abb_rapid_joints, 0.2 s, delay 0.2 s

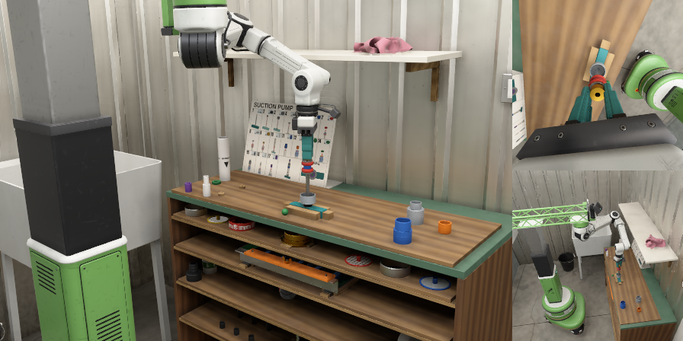R joints -36 98 117 120 -83 -63 156, 651 -100 207, 0 0 -100, -87 -50 0, 26. Torso joints 550. Base. Camera -674 -1124 607, 70 66 -26, 68 -73 -3
MoveAbsJ [-36.1,97.9,116.9,120.5,-83.0,-63.1,155.7], vmax, fine, tool0;
g_MoveTo 25.7;
Set_torso [550.2];
Set_base [0.0,0.0,0.0];

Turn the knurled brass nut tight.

g_MoveTo 40.7;
